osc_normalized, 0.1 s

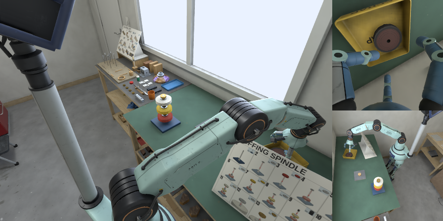R 663 -292 118, 30 8 -95, 92 24 31, 93, tips 0 -26 133, 60 34 147, -60 34 146. Base. Camera -124 -261 824, 58 54 -61, 64 -76 -6

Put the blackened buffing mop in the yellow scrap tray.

[0.004, -0.001, 0.062, 0.000, 0.000, 0.000, -0.30, 0.000, 0.000, 0.000, 0.000, 0.000, 0.000, 0.000, 0.000, 0.000, 0.000, 0.000, 0.000]
